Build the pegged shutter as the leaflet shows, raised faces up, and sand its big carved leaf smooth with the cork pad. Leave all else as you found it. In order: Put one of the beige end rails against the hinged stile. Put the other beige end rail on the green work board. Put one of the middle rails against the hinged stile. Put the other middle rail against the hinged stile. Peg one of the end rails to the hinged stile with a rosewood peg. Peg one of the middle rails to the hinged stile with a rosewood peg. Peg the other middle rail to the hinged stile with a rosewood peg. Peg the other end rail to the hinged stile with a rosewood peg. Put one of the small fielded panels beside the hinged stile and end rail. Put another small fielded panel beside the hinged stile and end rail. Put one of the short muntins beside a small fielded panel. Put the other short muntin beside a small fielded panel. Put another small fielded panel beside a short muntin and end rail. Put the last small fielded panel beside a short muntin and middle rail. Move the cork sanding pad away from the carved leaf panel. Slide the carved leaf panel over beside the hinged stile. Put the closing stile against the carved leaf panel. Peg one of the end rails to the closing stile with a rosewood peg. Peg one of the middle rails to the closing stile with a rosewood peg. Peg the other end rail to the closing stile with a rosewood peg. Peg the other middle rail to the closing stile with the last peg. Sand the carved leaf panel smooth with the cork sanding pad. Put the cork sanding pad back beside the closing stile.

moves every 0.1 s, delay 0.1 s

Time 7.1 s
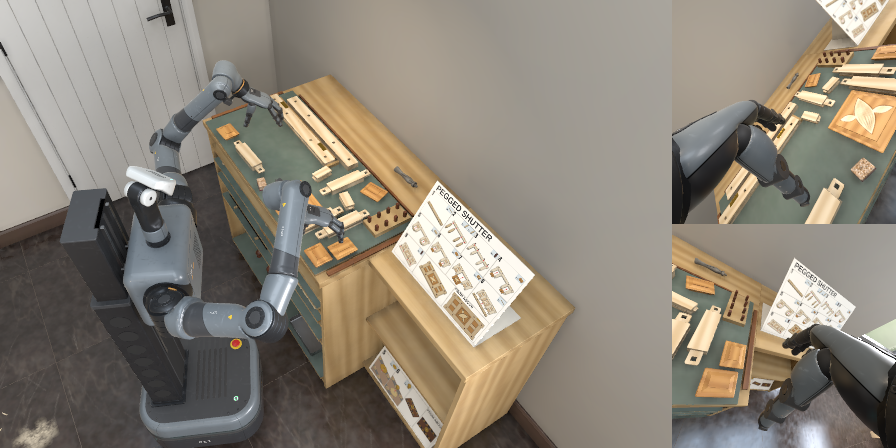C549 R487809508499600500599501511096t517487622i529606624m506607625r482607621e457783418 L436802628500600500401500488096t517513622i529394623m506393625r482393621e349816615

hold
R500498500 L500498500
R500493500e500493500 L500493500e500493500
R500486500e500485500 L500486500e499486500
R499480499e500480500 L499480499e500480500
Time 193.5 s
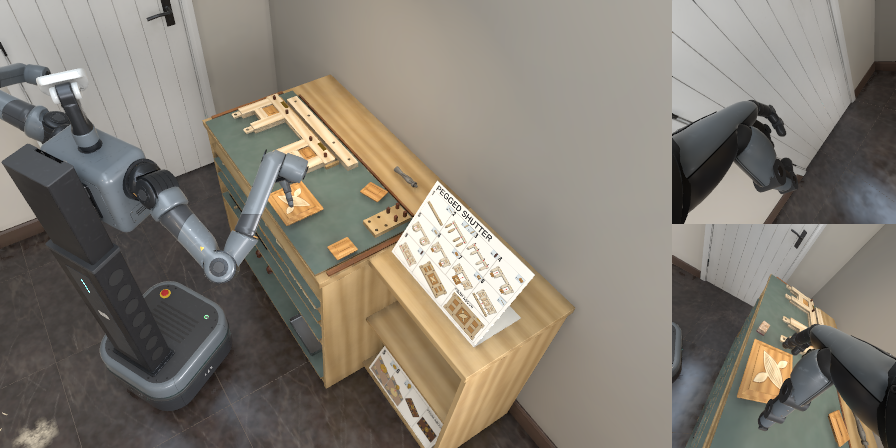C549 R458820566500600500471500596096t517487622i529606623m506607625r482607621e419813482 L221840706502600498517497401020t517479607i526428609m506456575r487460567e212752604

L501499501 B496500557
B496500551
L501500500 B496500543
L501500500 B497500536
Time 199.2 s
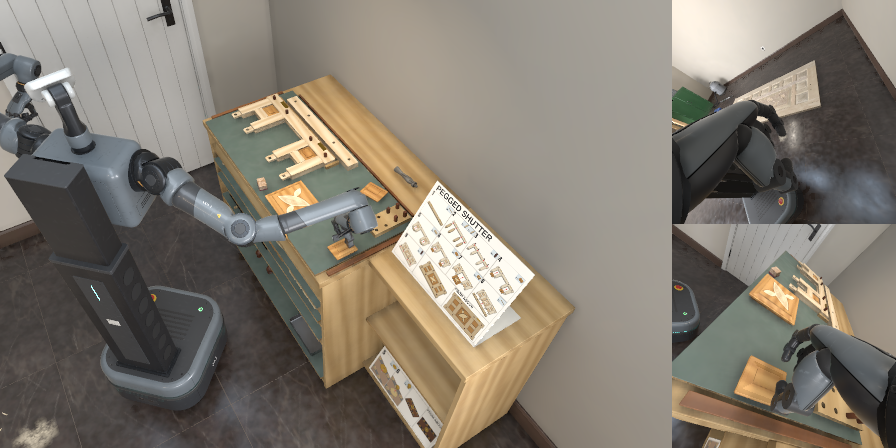C549 R506846532500600500462500592016t517523608i526569609m506544575r487540567e432800503 L203830662501600503549497587020t517479607i526428609m506456575r487460567e202758600

L507497496499481499500
L507497497499481500500e502499503
L508497497500481500500
L508497497500481499500
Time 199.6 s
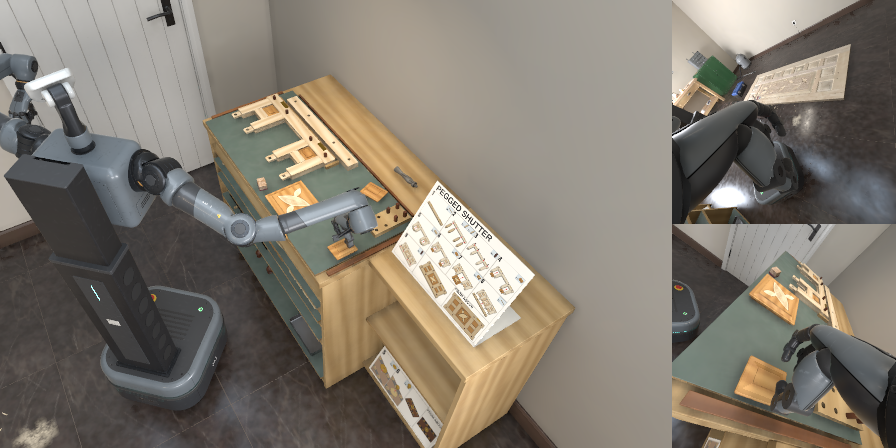C549 R506846532500600500462500592016t517523608i526569609m506544575r487540567e432800503 L206828660500600502522498597020t517479607i526428609m506456575r487460567e202759601

L507497496500481499500
L507497497500481499500
L507497497499481499500
L507497497499481500500
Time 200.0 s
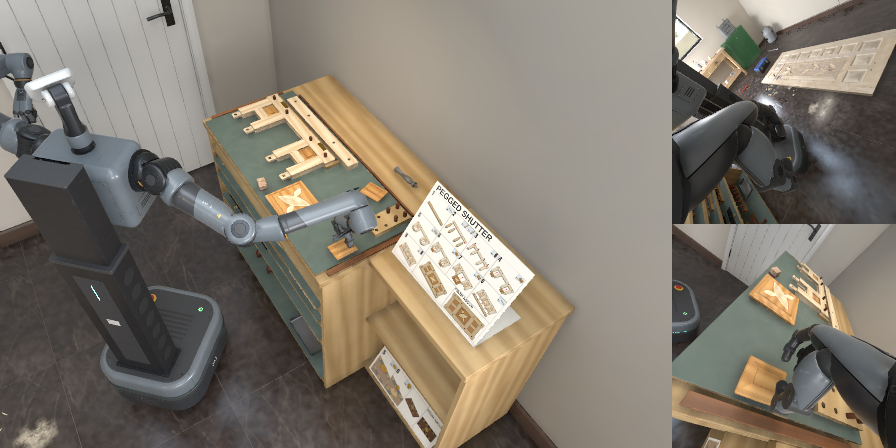C549 R506846532500600500462500592016t517523608i526569609m506544575r487540567e432800503 L210827659500600502494498600020t517479607i526428609m506456575r487460567e202759601

L507497496500481500500
L507497496500481499500
L507497496500481499500
L507497496500481499500
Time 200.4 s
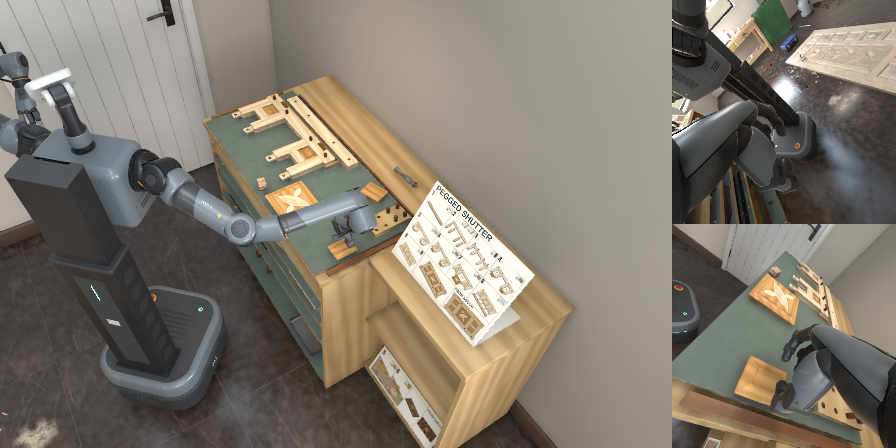C549 R506846532500600500462500592016t517523608i526569609m506544575r487540567e432800503 L213825657500600502465498594020t517479607i526428609m506456575r487460567e201759599

L507497497500481499500
L507497497499482500500
L508497496499481500500
L508497496500481499500
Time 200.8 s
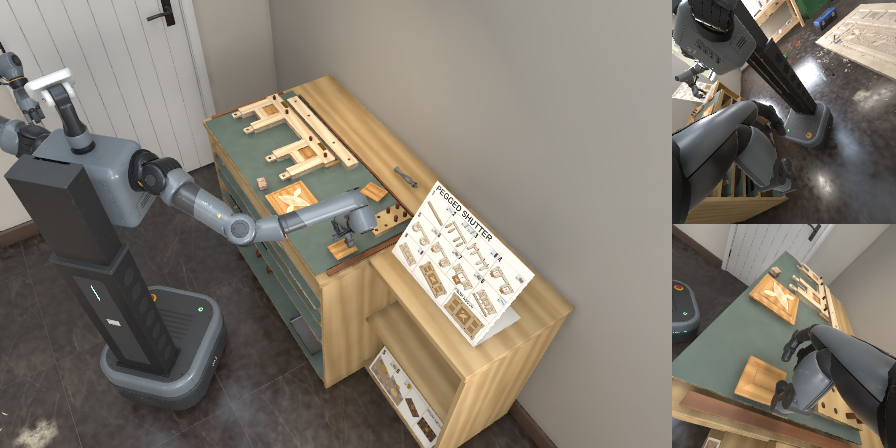C549 R506846532500600500462500592016t517523608i526569609m506544575r487540567e432800503 L216824656499600501440499580020t517479607i526428609m506456575r487460567e200757595

L507497497500481499500
L507497497500481499500
L507497497500481499500
L507497496500481499500
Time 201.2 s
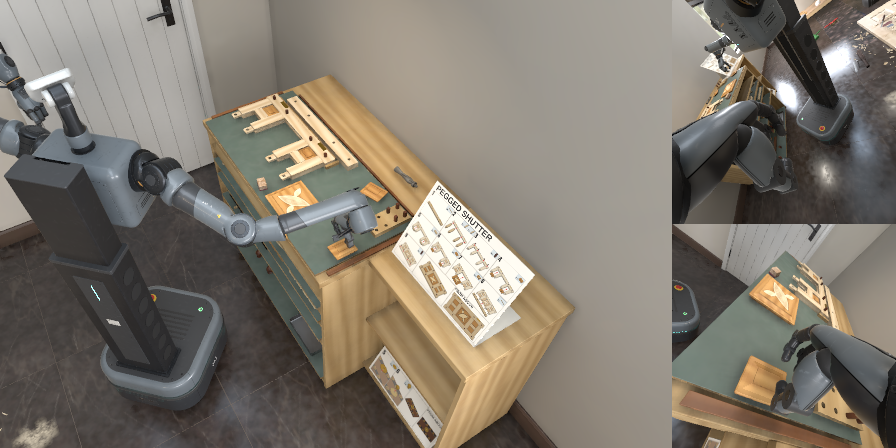C549 R506846532500600500462500592016t517523608i526569609m506544575r487540567e432800503 L220823655500600500420500559020t517479607i526428609m506456575r487460567e199755589

L507497496500481500500
L507497496500481500500
L508497497500481499500
L507497497500481499500
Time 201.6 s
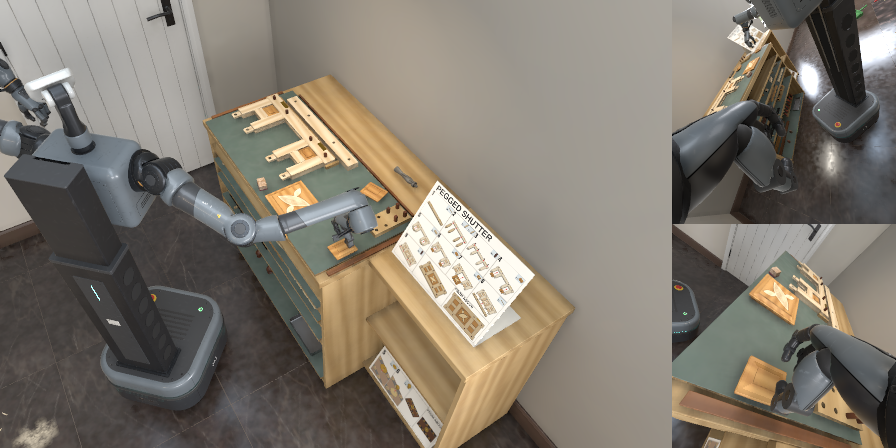C549 R506846532500600500462500592016t517523608i526569609m506544575r487540567e432800503 L223822653500600500406500534020t517479607i526428609m506456575r487460567e198752582

L507497497500481499500e499496480
L506497497500485499500
hold
L500500499500498500500
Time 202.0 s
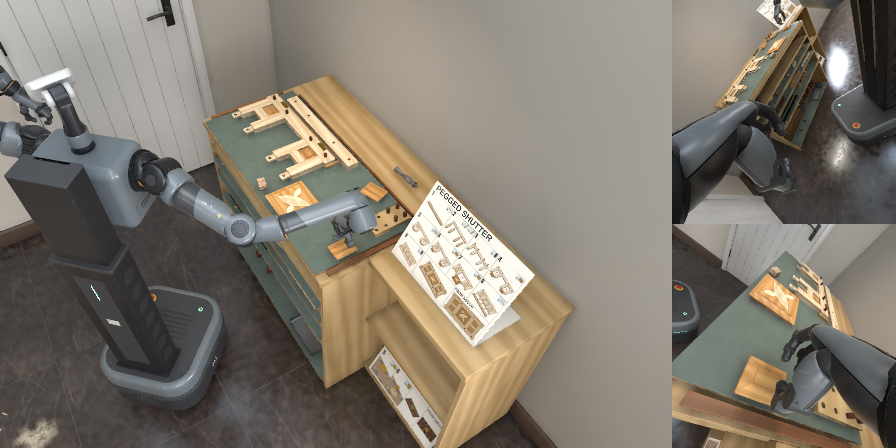C549 R506846532500600500462500592016t517523608i526569609m506544575r487540567e432800503 L226820652501600500400501508020t517479607i526428609m506456575r487460567e198750575

hold
hold
L500500500
hold
hold
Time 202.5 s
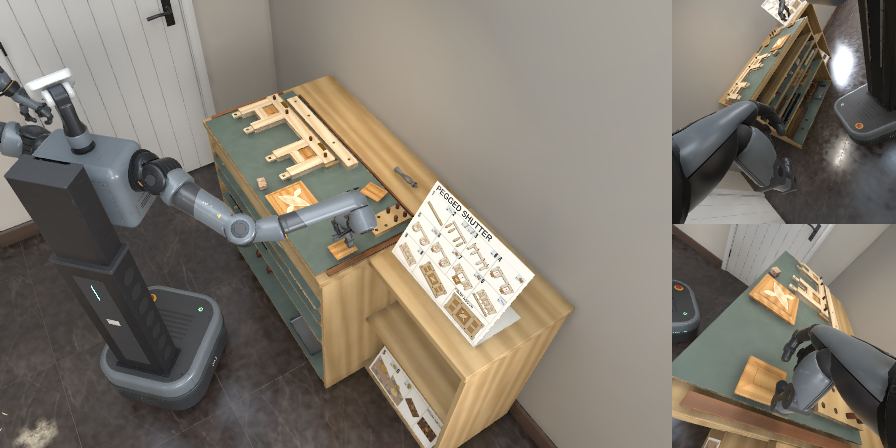C549 R506846532500600500462500592016t517523608i526569609m506544575r487540567e432800503 L226820652501600500400501507020t517479607i526428609m506456575r487460567e198750574

R500509499500501501500
R499518497500501502500
R499521498
R500518499
